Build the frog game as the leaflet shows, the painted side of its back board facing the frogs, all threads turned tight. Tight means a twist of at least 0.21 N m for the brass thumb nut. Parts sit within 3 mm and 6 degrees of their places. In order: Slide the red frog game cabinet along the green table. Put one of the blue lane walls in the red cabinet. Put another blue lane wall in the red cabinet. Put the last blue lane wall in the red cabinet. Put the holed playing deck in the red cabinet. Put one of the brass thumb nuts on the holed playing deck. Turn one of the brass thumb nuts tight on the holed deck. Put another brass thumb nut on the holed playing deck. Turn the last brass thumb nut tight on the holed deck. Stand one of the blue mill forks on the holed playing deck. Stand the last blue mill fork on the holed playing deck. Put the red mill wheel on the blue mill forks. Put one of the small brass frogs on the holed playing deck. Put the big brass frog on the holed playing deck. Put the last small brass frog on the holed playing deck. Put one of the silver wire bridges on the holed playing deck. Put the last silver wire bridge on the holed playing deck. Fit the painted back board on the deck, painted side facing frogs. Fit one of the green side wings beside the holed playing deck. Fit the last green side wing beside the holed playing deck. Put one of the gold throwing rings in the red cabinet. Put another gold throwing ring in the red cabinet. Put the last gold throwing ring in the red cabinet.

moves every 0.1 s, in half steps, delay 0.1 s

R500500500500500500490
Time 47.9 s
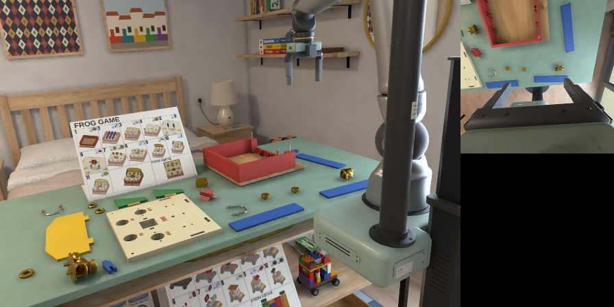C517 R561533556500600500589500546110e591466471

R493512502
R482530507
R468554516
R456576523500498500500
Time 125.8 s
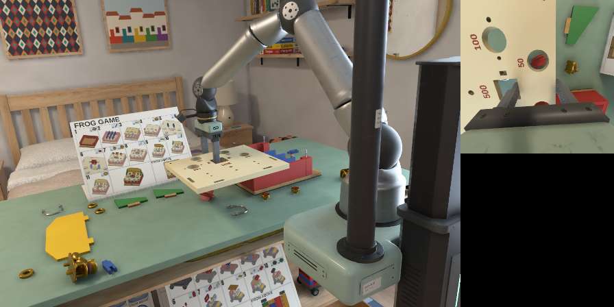C517 R481589533501600500458500591072e546483491

R544496537497534498500
R542496538497534498500
R543496539497534498500
R544496537496534499500
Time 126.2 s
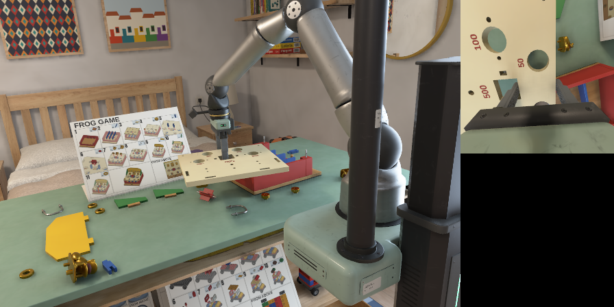C517 R491588542501600500484500599072e549482492

R543496536496534499500
R544498537497534500500
R543496536497534500500
R543496536496534499500
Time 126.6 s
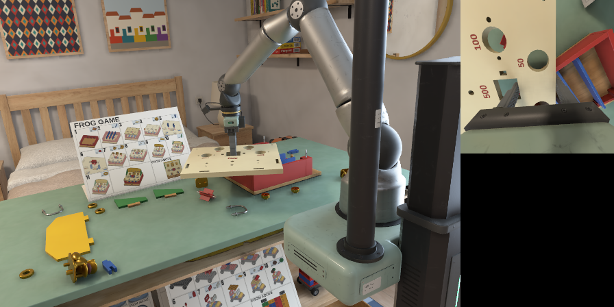C517 R501588550501600500512500599072e552482493

R542496538496534499500
R543498539497534500500
R543496539497534500500
R543496539496534502500
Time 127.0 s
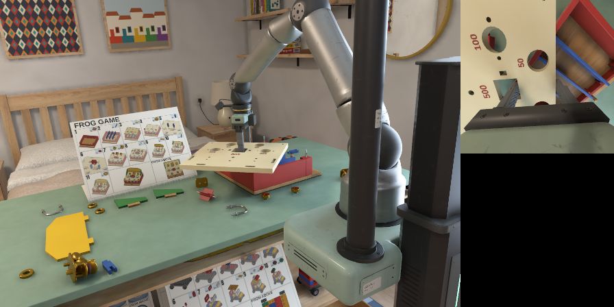C517 R510588559501600500538499592072e554482496

R545496540496534502500
R548494543497534500500
R551494545497534500500
R556494549498534503500
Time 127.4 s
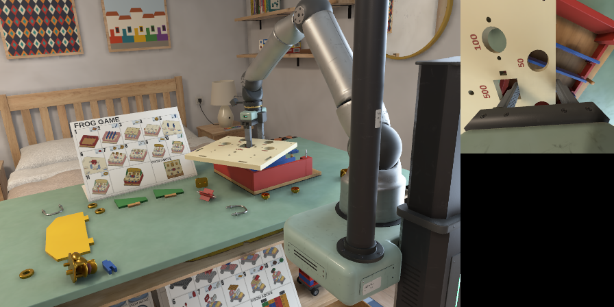C517 R521588569501600500562499578072e556484499

R560494556498534503500
R568494562498534503500
R570494564498532503500
R563496556499526502500
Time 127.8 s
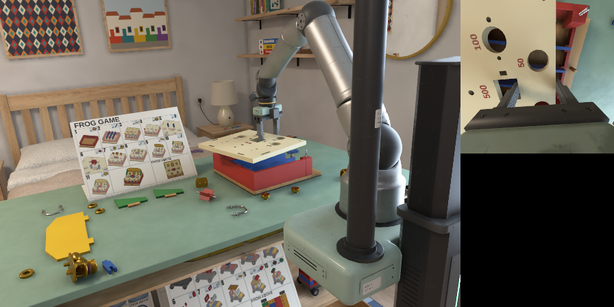C517 R536588582500600499581500559072e560488506

R549500545499522502500
R527508524499512502500
R510514507498504503500
R498510499
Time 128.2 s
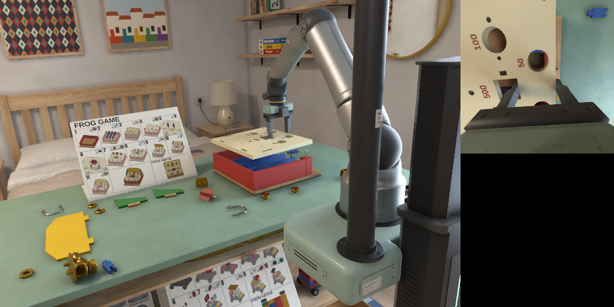C517 R543590588501600499587499550072e562491510

R498502499
R498498499499500504500
hold
hold
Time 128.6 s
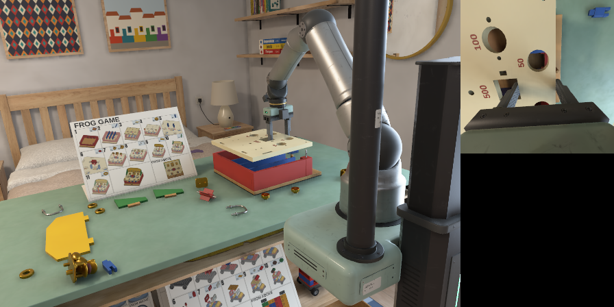C517 R543591589501600500587499550072e562491510

R500496497
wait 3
R498498499
R498504499498502506500
R501508498
R501508498
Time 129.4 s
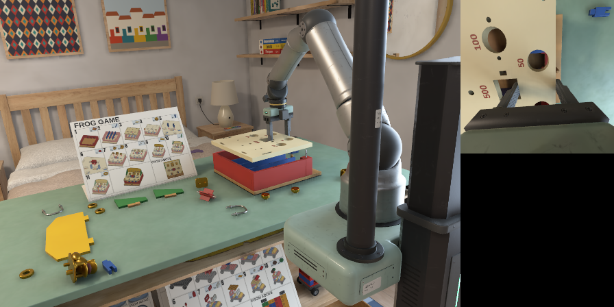C517 R543592588500600500587500549072e562491510

R498506499499500504500
R498506499
R498506499
R498508499
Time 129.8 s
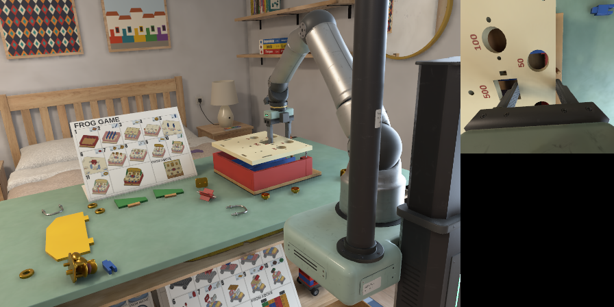C517 R543594588499600501587500549072e562492511

R500508497
R501508498
R500506500
R498506499
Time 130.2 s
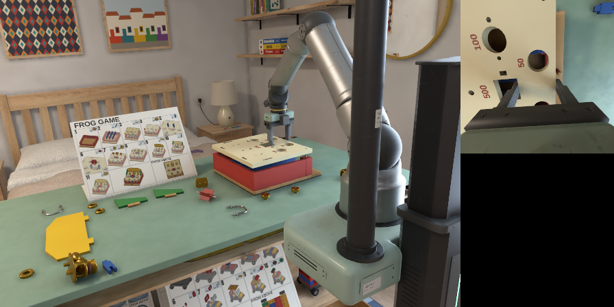C517 R543597588499600501587500549072e562493512

R498506499
R498508499
R500508500
R501508498
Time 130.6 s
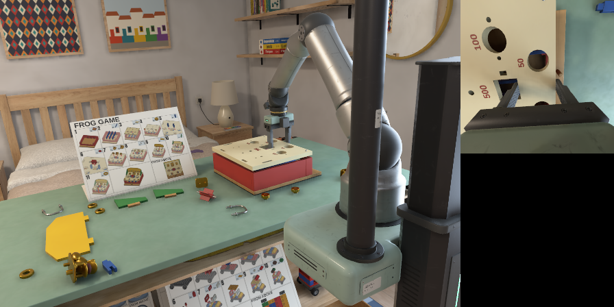C517 R543599588499600501587500549072e561494513

R500508497
R498506499
R499502502
R500500500
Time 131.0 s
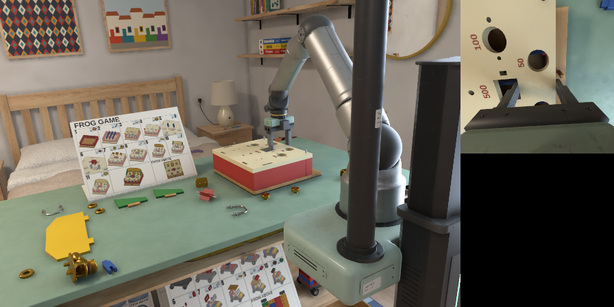C517 R543601588499600500587501549072e562495514

hold
hold
R500496500498500503500
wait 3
R500500500500500500516
hold
hold
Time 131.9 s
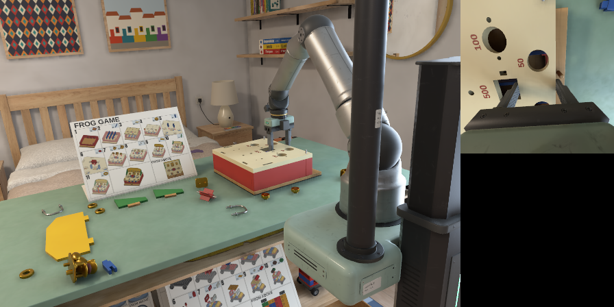C517 R543601589499600501587500550088e561495513

hold
R498496499
R500480497
R501464498500500500462
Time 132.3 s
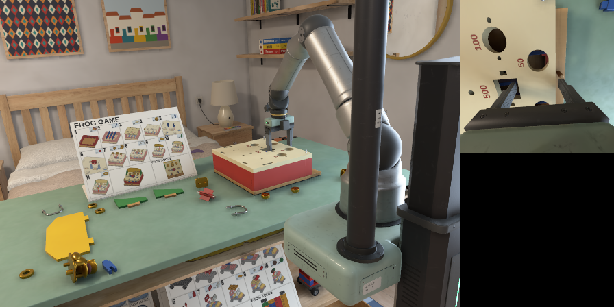C517 R543600588499600500587501549088e562494513

R501458498
R502462487
R506478445500502500500
R509496403
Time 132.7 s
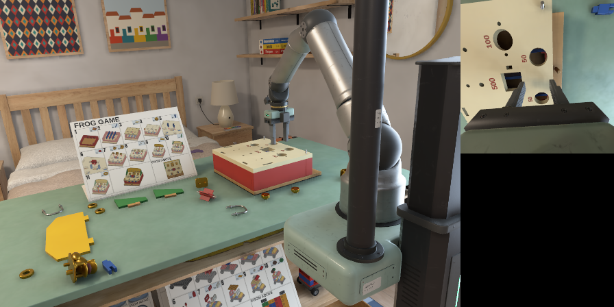C517 R544592585499600500587501549050e563488506

R511502384
R512502382498502499500
R512500382
R512500382
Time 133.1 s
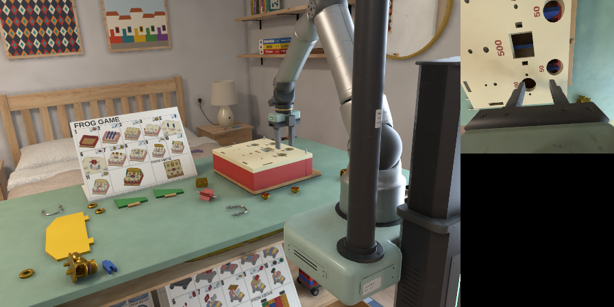C517 R546592560499600500588500548050e566476490

R513504383
R512516392498502499500
R509546420
R504570454
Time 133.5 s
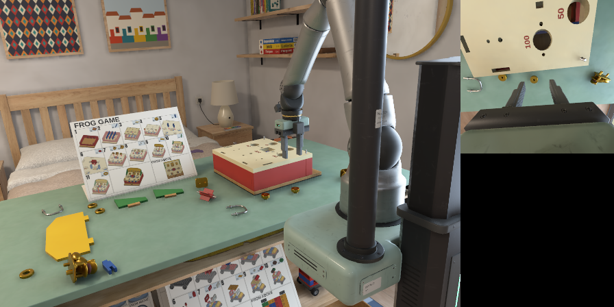C517 R548595536500600501588500547050e568471478

R501572481
R500560493500502500500
R500540500
R500524500
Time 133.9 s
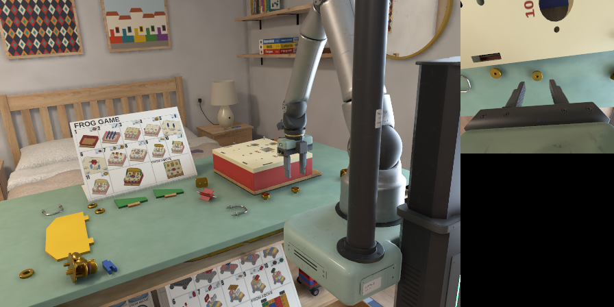C517 R549610531500600500589500546050e564475487

R500512500
R500506500
hold
hold
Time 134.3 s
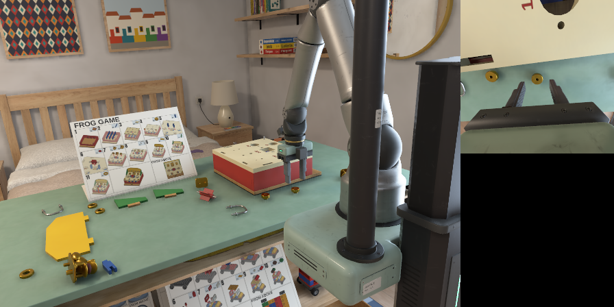C517 R549612531500600500589500546050e564476488

hold
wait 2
R500514500
R500530500
R500534500
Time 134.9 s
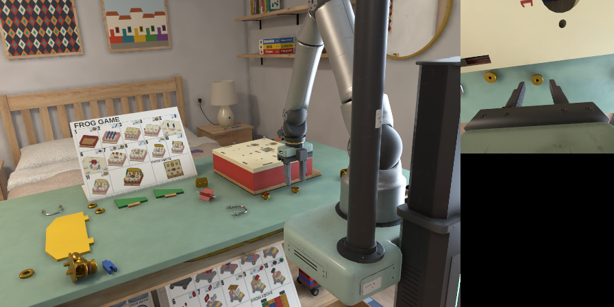C517 R549616532500600500589500546050e563477491

R500530500
R500526500
R500520500
hold
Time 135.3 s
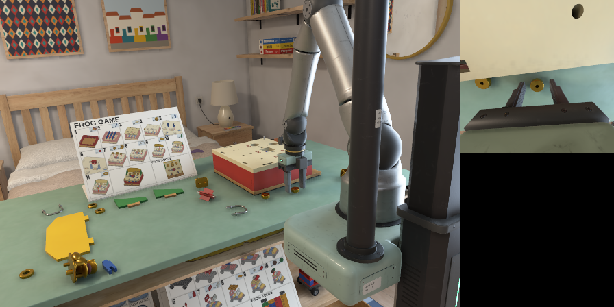C517 R549621532500600500589500546050e561480496

R500502500
R500500500500500500465
hold
hold
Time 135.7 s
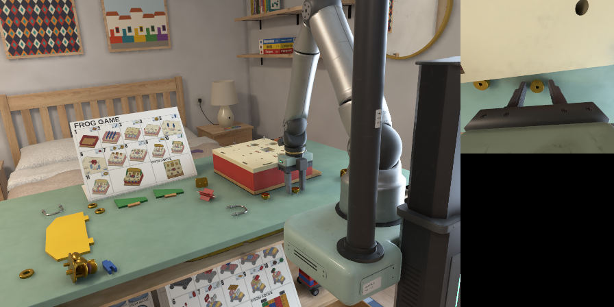C517 R549622531500600500589500546027e561481496

hold
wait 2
R500478500
R502452501500496500500
R504426508500486500500
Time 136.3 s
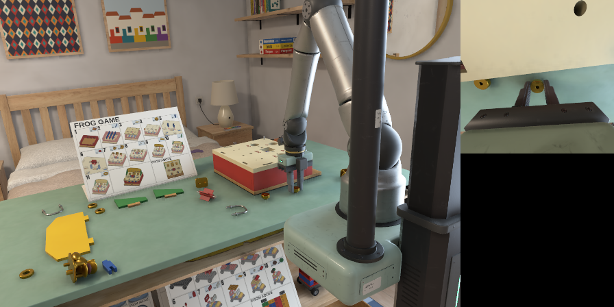C517 R549618532500600500589500546026e563478492

R507406518500472500500
R513396527498456499500
R516398532498446499500
R517418535500442500500
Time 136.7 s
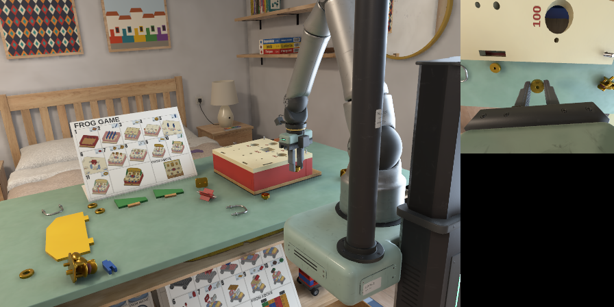C517 R551597536500600500574500568026e571470478

R517442535500442500500
R515470533500442500500
R514490532500440500500
R515498531500440500500
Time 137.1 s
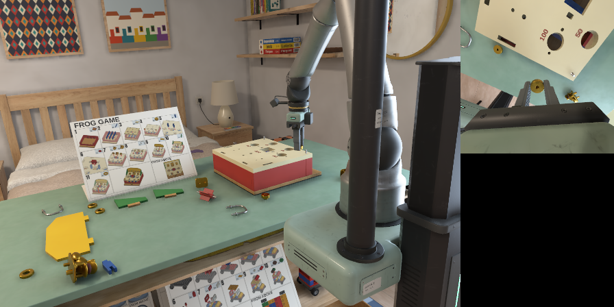C517 R555587543500600500536500593026e574470477

R515500531501442498500
R515500531503442500500
R515500531500442500500
R517500535500444500500
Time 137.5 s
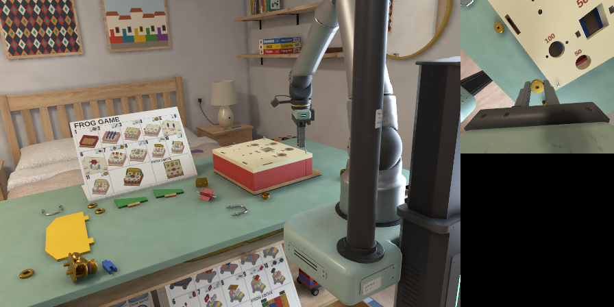C517 R558586550500600500491500600026e576472482

R517500537500446500500
R523504544500454500500
R523506549502466501500
R518514533502482501500
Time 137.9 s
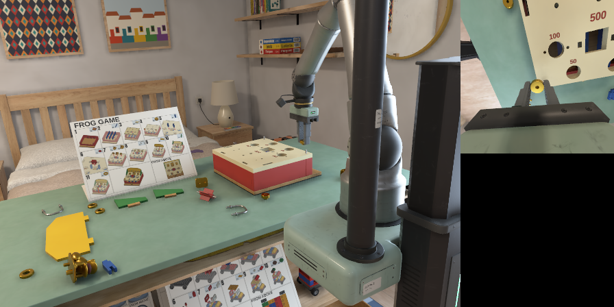C517 R562587559500600500455500589026e579475489

R507518510
R499514502
hold
R500502500
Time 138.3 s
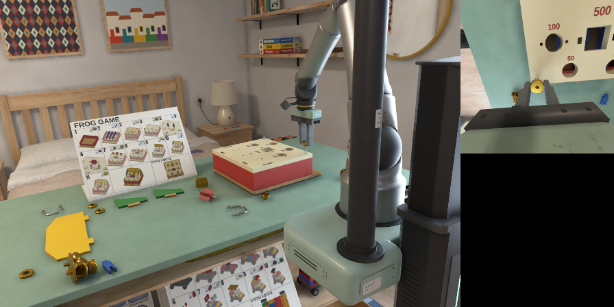C517 R564590562500600500451500587026e580476492

hold
hold
R500500500498498499500
hold
R500500500500500500500
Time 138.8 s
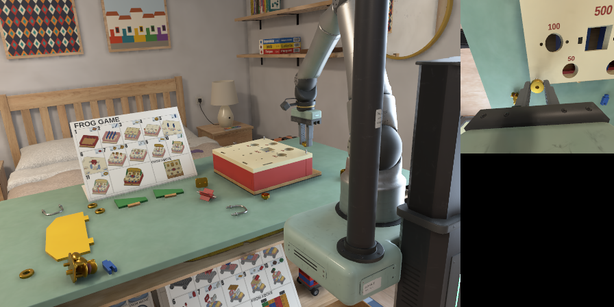C517 R564590562500600500450500587026e580476492

hold
hold
hold
R501504498
R503508500
